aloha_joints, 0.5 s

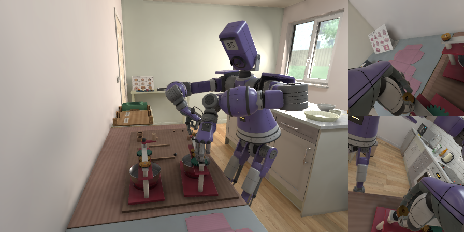R joints 103 8 -82 68 118 -84 -77, 448 90 195, 2 2 -100, -71 71 0, 18, tips 15 30 124, 24 64 125, 6 61 125, -10 43 56. L joints 118 55 -106 106 54 -86 100, 537 302 182, 1 2 -100, -70 -71 -3, 18, tips 14 -26 125, 24 -57 125, 6 -60 125, -10 -43 56. Torso joints 486. Base. Camera 913 870 542, -40 -88 -28, -91 41 0
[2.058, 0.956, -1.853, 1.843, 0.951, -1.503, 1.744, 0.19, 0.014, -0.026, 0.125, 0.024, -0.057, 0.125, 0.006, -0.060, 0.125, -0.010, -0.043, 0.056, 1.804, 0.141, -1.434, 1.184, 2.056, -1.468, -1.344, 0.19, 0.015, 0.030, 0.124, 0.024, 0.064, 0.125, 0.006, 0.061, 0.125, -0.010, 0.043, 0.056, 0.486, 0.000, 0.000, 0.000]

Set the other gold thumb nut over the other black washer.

[2.058, 0.956, -1.852, 1.843, 0.951, -1.504, 1.743, 0.03, 0.015, -0.039, 0.122, 0.023, -0.051, 0.123, 0.006, -0.053, 0.122, -0.010, -0.042, 0.056, 1.789, 0.132, -1.436, 1.162, 2.051, -1.470, -1.358, 0.03, 0.016, 0.044, 0.120, 0.023, 0.056, 0.123, 0.006, 0.055, 0.123, -0.010, 0.043, 0.056, 0.486, 0.000, 0.000, 0.000]
